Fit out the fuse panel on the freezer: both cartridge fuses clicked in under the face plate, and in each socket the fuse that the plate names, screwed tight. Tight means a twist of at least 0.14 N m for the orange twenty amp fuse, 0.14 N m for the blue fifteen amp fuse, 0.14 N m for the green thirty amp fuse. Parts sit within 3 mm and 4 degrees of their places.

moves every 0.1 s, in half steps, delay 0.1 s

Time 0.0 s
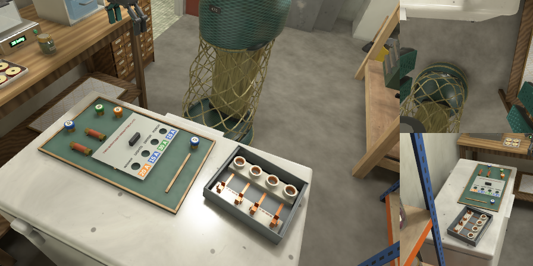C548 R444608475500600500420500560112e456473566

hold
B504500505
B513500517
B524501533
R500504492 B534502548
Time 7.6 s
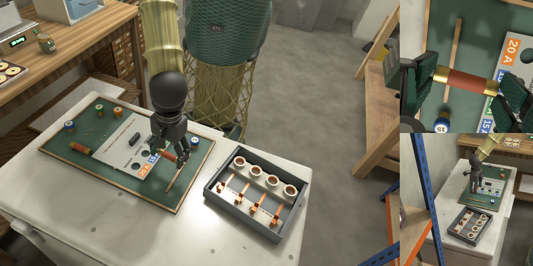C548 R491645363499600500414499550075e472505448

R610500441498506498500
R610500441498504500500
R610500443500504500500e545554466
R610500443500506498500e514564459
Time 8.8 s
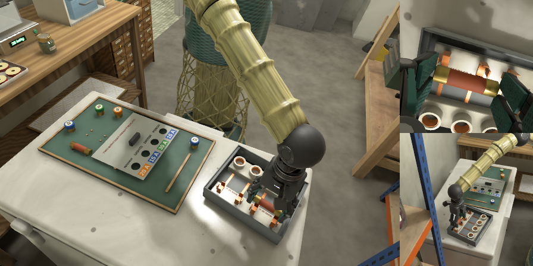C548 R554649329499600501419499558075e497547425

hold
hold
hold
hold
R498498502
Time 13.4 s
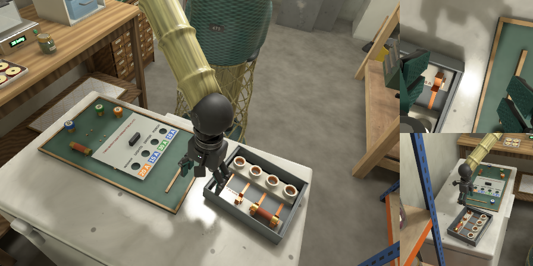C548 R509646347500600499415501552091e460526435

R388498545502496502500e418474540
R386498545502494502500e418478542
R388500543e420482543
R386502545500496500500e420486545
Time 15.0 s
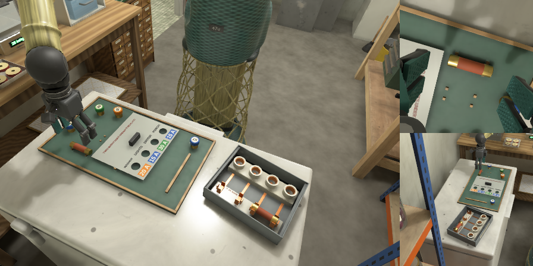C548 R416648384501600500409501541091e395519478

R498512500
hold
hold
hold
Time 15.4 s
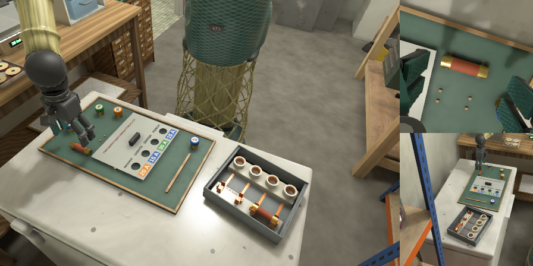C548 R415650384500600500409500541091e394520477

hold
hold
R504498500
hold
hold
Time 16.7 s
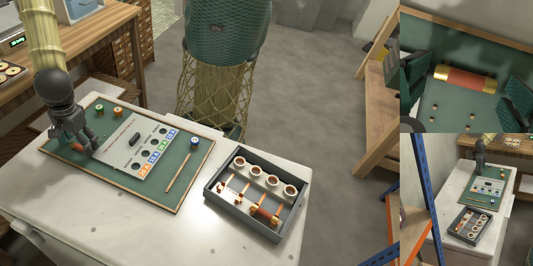C548 R416662384500600501409500541088e394526472

R502502500
hold
hold
R500498500500500500468
hold
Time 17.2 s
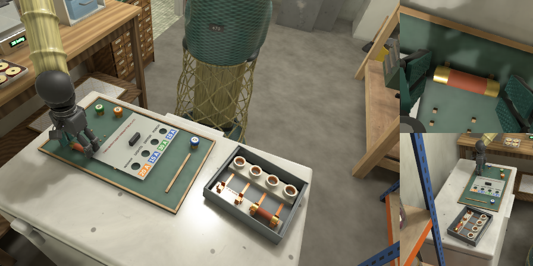C548 R416663384500600500409500542088e394526471

hold
R502500500
hold
hold
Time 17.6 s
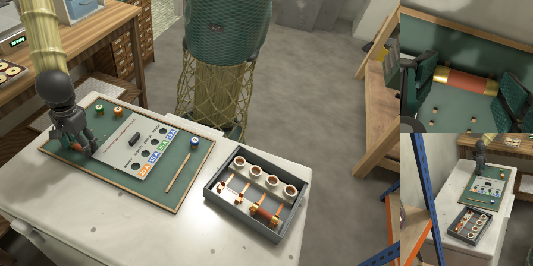C548 R416663384500600500409500542075e394526472

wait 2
R500482500
R504460500
R516428497
R534412491e515460519
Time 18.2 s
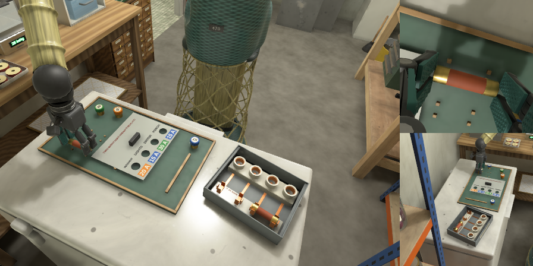C548 R416657384500600500409500542075e395524473

R569434477502502500500e536468490
R603470466502506500500e558478458
R620494457500506500500e572486441
R622500459500506500500e573492439
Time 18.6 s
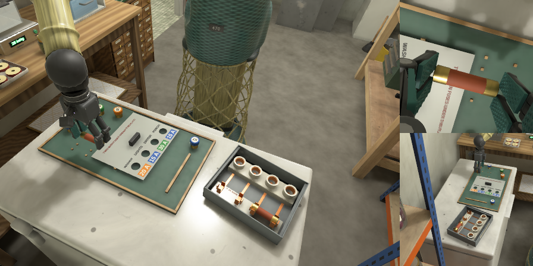C548 R433646378500600500410500544075e403516471

R620498461e574496443
R620498461498504498500e576500445
R620500461500506498500e578502447
R620500461500506500500e578506449
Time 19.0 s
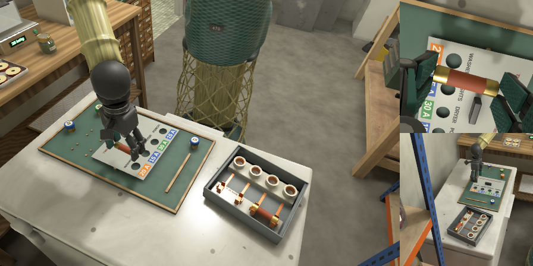C548 R460646369500600500412500548075e420515458

R620498461498506500500e580508451
R620500461498506498500e582510452
R620498461500506498500e582514456
R618500461500506500500e584518458
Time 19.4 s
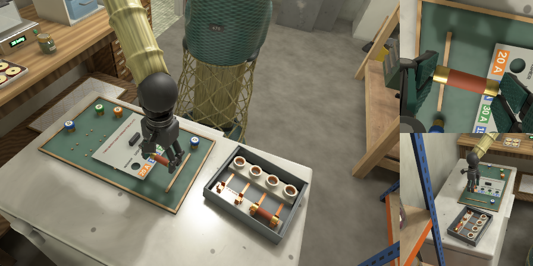C548 R486645360500600500414500552075e438517447

R618500461498506500500e586522460
R618500459498506498500e587522464
R618500461500504498500e585530464
R613502463500504500500e581532469
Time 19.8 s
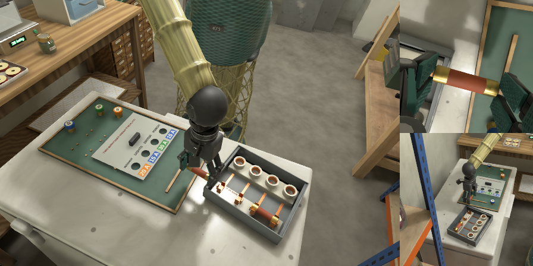C548 R512646351500600500417500556075e458522438

R595508470498504500500
R571516477498504498500
R539522486498502498500
R514524495
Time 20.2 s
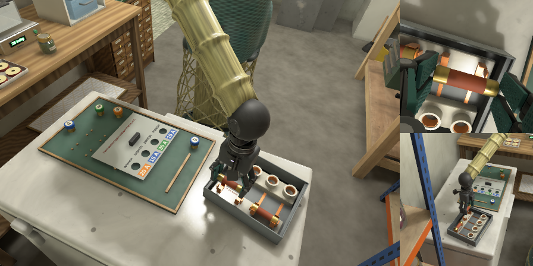C548 R532648345500600500419500558075e474529432

hold
R498502500
hold
hold
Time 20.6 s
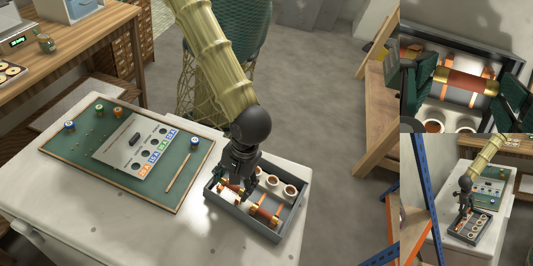C548 R532651345500600500419500558075e476531431

hold
hold
R498500502
R496500502
hold
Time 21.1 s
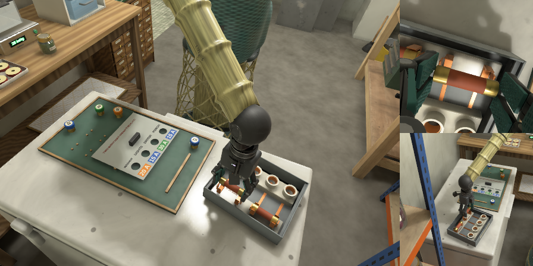C548 R532651345500600500419500558075e476531431

hold
hold
R502512500
R502524502
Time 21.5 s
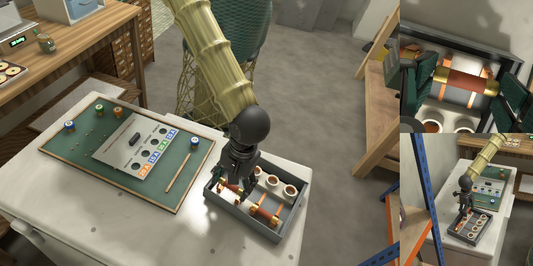C548 R532651345500600500419500558075e475531431

R502528502
R502526502500502500500e500518492
R500524500
R500522500
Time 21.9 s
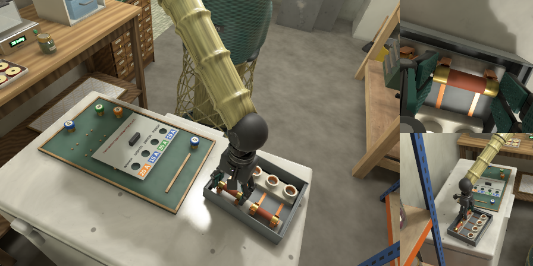C548 R532657345500600500419500559075e476534429

R500524500
R500528500
R500522500
hold
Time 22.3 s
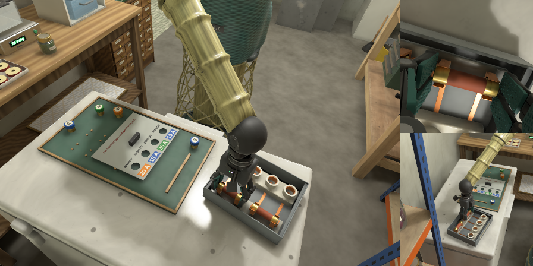C548 R532659345500600500419500558075e476536429

hold
R500512500
R500506500
R500500500
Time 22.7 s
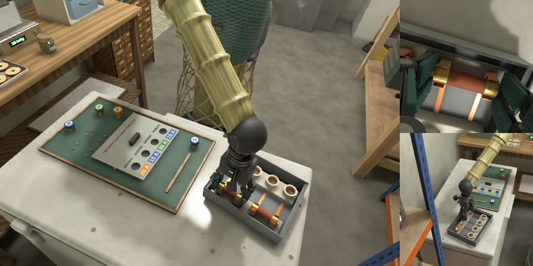C548 R532659345500600500419500558075e477536429

R500496500
R500494500
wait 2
R500494500500500500510
R500494500500500500504
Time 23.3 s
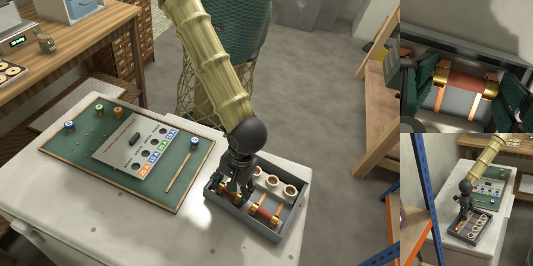C548 R532659345500600500419500558075e476535429

hold
hold
hold
hold
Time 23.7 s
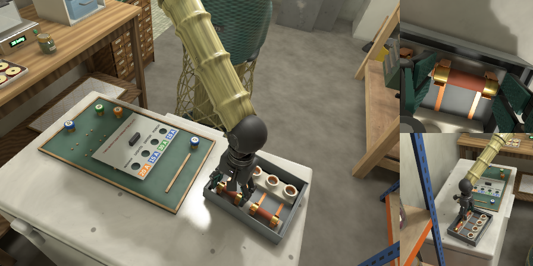C548 R532658345500600500419500558079e476535429

hold
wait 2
R502502500
hold
hold
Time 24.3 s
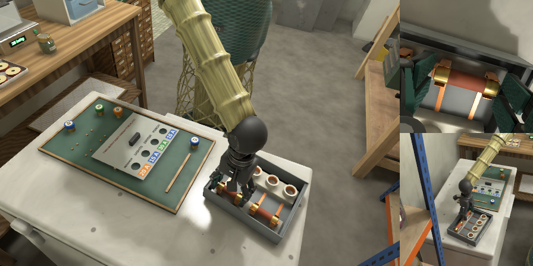C548 R532658345500600500419500558079e477535429

hold
R500480502
R496462504
R473444519500498500500e467456523
R443440536500496500500e441442535
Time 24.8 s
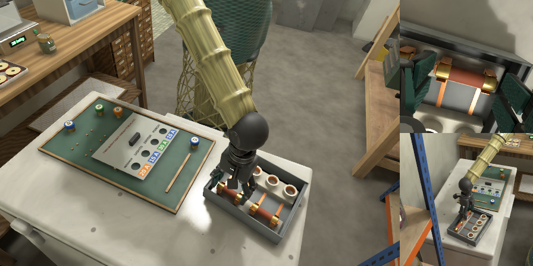C548 R532654345500600500419500558079e476532430

R414458552500494500500e426438541
R401486564500492500465e418448542
R395500568502492500500e416456544
R393502569502492502500e416462546
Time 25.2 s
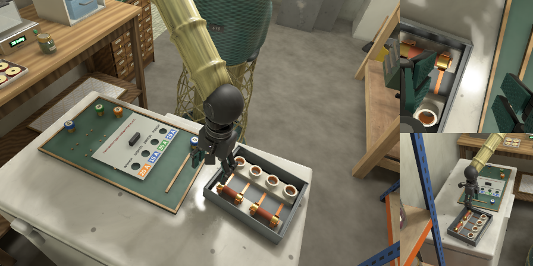C548 R515646356500600499416500555079e461520439

R393500569502494502500e416464548
R393500571502494502500e418468550
R393500569502492502500e420472553
R395500568500492500500e422476557
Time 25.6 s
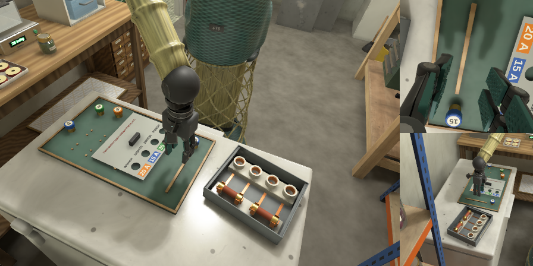C548 R492646371499600499413500550044e443511449

R395500568502492502500e422478559
R399500564502492502500e426482557
R414502556502494502500e438486551
R432502545502496502500e452492542
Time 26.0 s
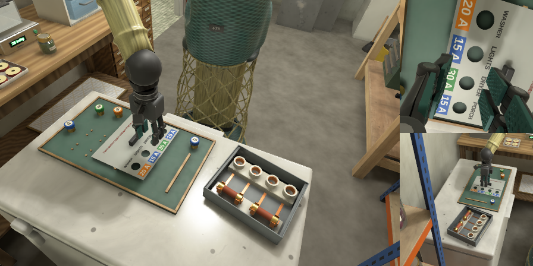C548 R469646386499600499410500544044e425506462

R453500530
R473500517500498500500
R488500507
hold
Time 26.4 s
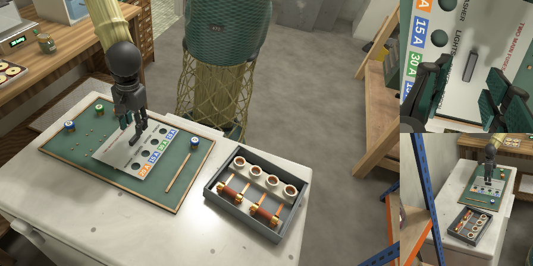C548 R458646394499600499409500542044e417505469

hold
hold
hold
R498516500500500500491
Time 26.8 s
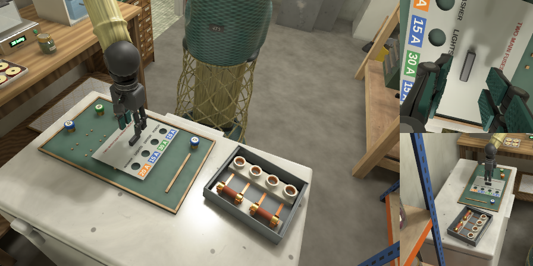C548 R457646394499600500409500542044e417505470

R498536500
R500556498
R500564498e506532464
R500550500
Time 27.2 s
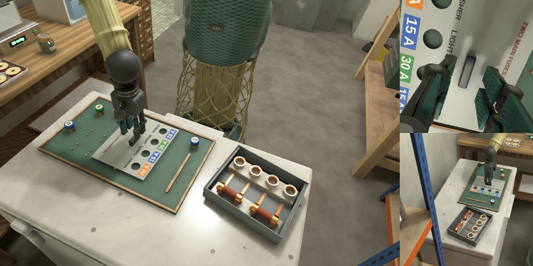C548 R457654394499600500409500542035e418508465

R498530500
R500512502
hold
hold
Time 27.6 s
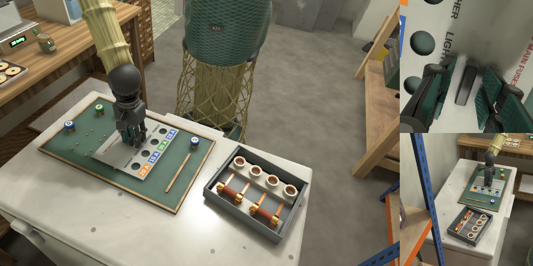C548 R457662394499600500409499542035e419512461

hold
R500500500500500500465
hold
hold
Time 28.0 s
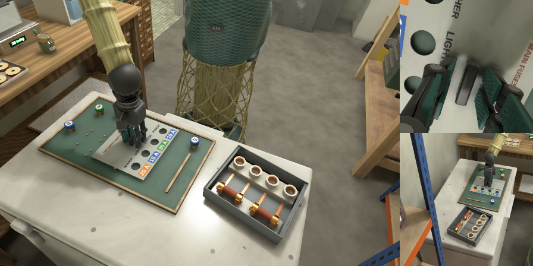C548 R457662394499600500409500542031e419512461

hold
hold
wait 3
R500482500
R502462498
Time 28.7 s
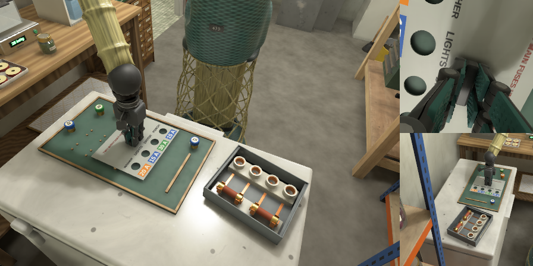C548 R457662394499600500409500542014e419512461

R514432493500496500500e487474533
R528410489500488500500
R559432469500474500500
R594470452500460500500e536512460
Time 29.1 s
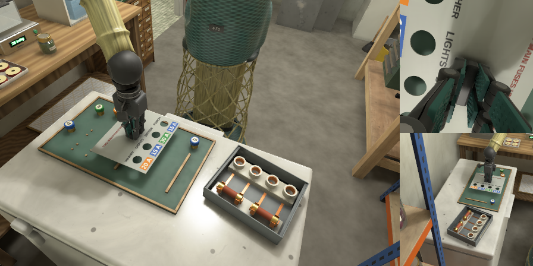C548 R460649392499600500408499538014e418507467

R610494443500456502500e550528442
R610496445498456502500e554530442
R608494449498454500500
R608492447498454500500
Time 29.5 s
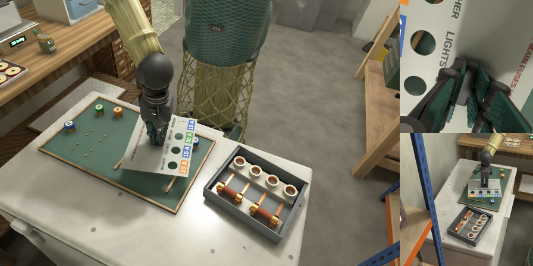C548 R481646381498600500400498507014e428512456

R608496445500456500500e558538446
R610498445500456500500e558544446
R608496447500454500500e562544447
R606494447498454500500e566544451
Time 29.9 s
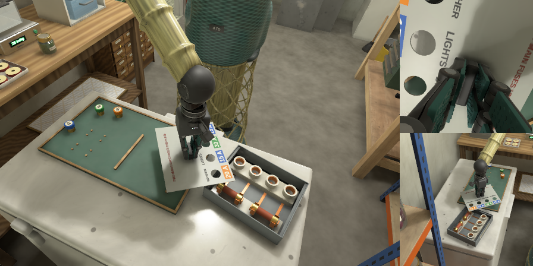C548 R505646369497600500404497472014e441520443

R608496447498456502500e570546455
R606496447500456502500
R604496448500456500500
R598496452500458500500e575550465
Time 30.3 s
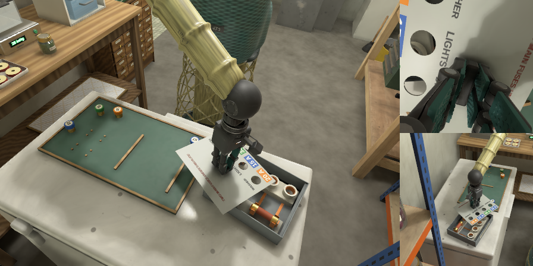C548 R529646357495600500420496440014e458531433

R584496460500466502500e565548471
R565500467498474500500e553538478
R539506480498484500500
R516510493500492500500
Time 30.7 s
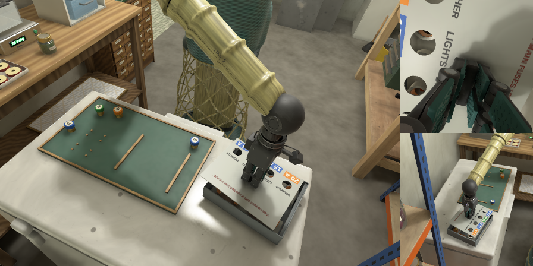C548 R547646348494600499439496421014e472541426

R504506498
hold
hold
hold
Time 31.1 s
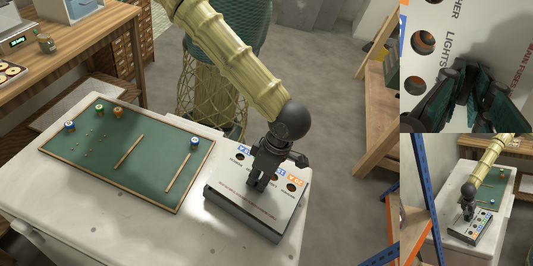C548 R550649346495600499442496418014e475544425

hold
R498494502
hold
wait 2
R500500500500502500500
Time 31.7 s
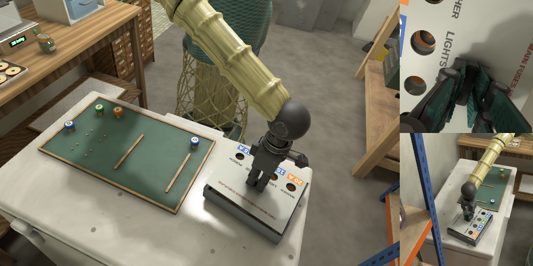C548 R549648347495600499442496419014e475544425

R500504500
R500510502
R500512502
R504508502
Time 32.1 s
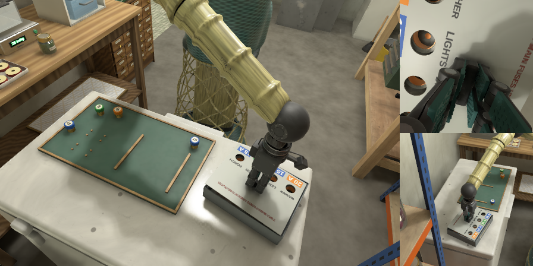C548 R549650346494600499441496419014e475544425

R506500502500500498500
R504500502500500496500
R500504502502500494500
R496506502504500492500
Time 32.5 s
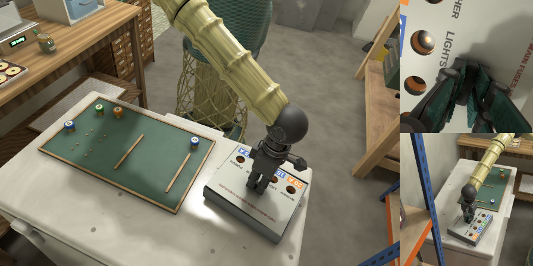C548 R550652347496600498441496419014e475545425

R496506500504500494500
R496506500
hold
hold
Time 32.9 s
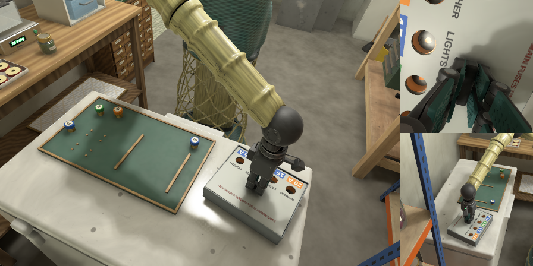C548 R550653347500600499442499419014e472547424

R496488500502502502500
R494474500504502508500
R494480500
R502498504
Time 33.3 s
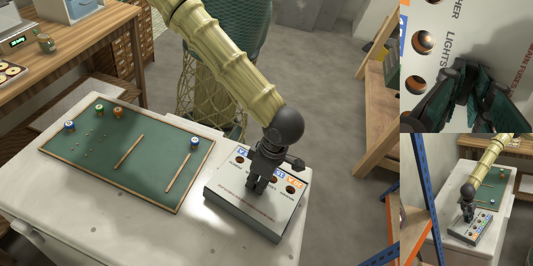C548 R549651346497600501441499419014e474546425

R506506502e502510496
R508502500
R504500502502500496500
R500502502504500494500
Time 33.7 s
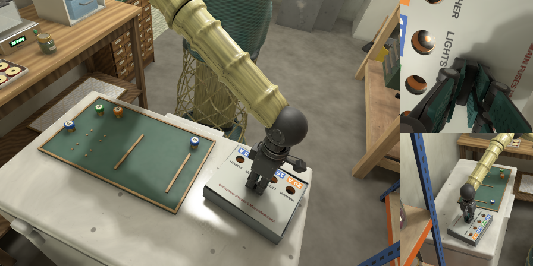C548 R550652346497600501441499419014e474547424

R496506500504500492500
R496508500504500494500
hold
R498504502
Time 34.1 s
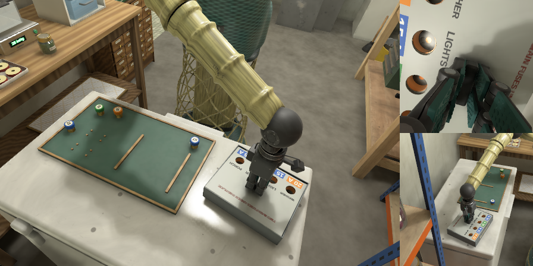C548 R550653346501600501442501419014e472548424

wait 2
R496486502504502502500
R494474500504502506500
R496482500504502506500
R502500502
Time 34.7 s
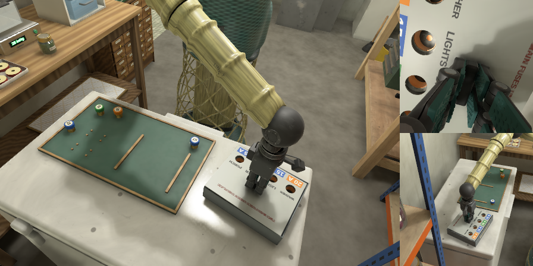C548 R549651346499600503441501419014e473547424

R506506502500500502500
R508500500
R504500502504500496500
R500504502504500492500
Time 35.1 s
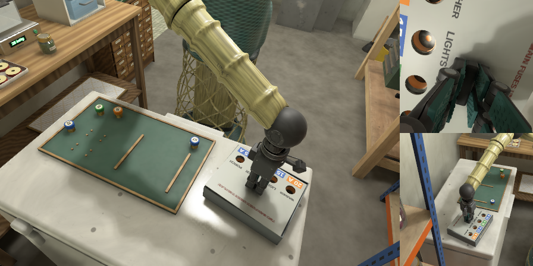C548 R550652346497600502441500419014e475547424

R496508500504500492500
R496510500506502496500
hold
R498510500
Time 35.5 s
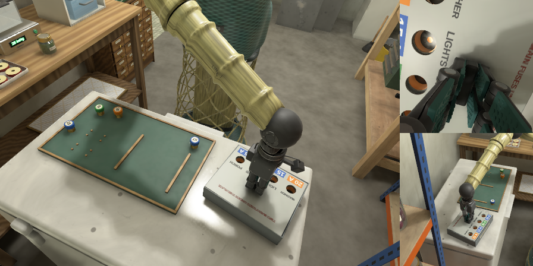C548 R550652346502600503441503419014e472549424

hold
hold
R498500502498500502500
R498490502492498506500e502482506
R500488502494498508500
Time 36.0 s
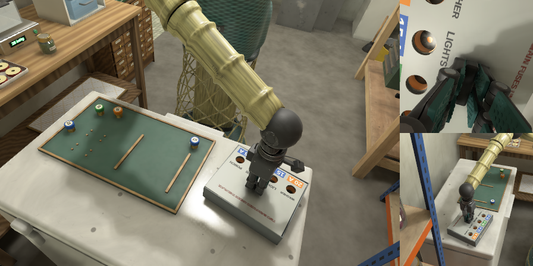C548 R550652346501600502441502419014e472548424

R500488502496498510500
R500490502
hold
hold
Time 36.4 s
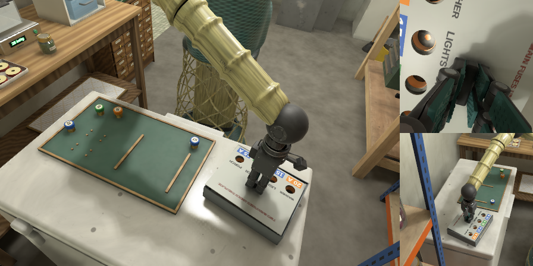C548 R550651347495600499442496419014e475545425

R502498500502500500500
R506500502504500498500
R506504502504500494500
R500506500504500492500
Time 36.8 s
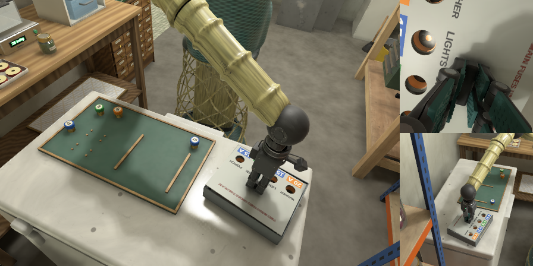C548 R550652347495600501442498419014e475546424

R496506500502500492500
R496504500502500494500
R498502500
hold
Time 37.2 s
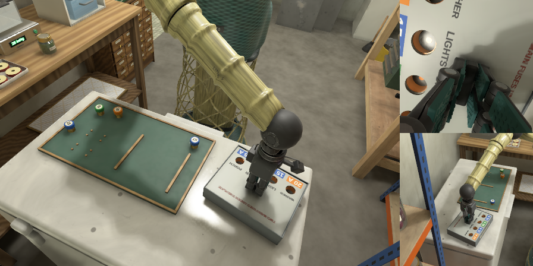C548 R550654347501600502442502419014e472549424

R500498500
hold
R500502500500500500516
hold
hold
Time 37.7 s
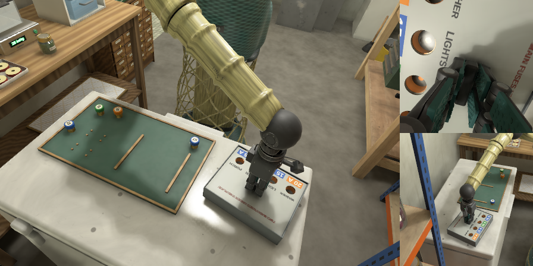C548 R550654346501600502442502419024e472549424

hold
hold
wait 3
R502502502
hold
